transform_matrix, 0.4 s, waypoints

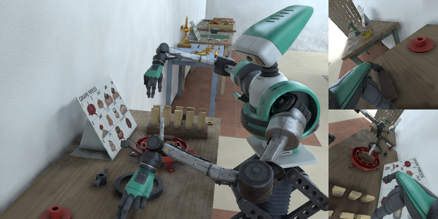R 464 -401 212, 0 0 -100, 44 90 0, 95, tips 15 -9 124, 24 101 126, 6 103 125, -10 40 66, -22 39 59. L 580 310 27, 19 -8 -98, -38 -93 0, 96, tips 15 11 123, 24 -105 125, 7 -105 125, -10 -41 66, -21 -39 60. Base. Camera 565 1303 697, -8 -94 -32, -100 7 4
right matrix: -0.896 0.445 0.003 0.464 0.445 0.896 0.001 -0.401 -0.002 0.002 -1.000 0.212; gripper: 0.095; thumb: 0.015 -0.009 0.124; index: 0.024 0.101 0.126; middle: 0.006 0.103 0.125; ring: -0.010 0.040 0.066; little: -0.022 0.039 0.059
left matrix: 0.906 -0.379 0.189 0.580 -0.371 -0.925 -0.076 0.310 0.203 -0.001 -0.979 0.027; gripper: 0.096; thumb: 0.015 0.011 0.123; index: 0.024 -0.105 0.125; middle: 0.007 -0.105 0.125; ring: -0.010 -0.041 0.066; little: -0.021 -0.039 0.060
base: 0.000 0.000 0.000

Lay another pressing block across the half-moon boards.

right gripper: 0.096; index: 0.024 0.103 0.126; little: -0.021 0.039 0.060
left matrix: 0.906 -0.379 0.189 0.580 -0.371 -0.925 -0.076 0.310 0.203 -0.001 -0.979 0.028; gripper: 0.084; thumb: 0.015 -0.002 0.125; index: 0.024 -0.095 0.126; middle: 0.007 -0.097 0.126
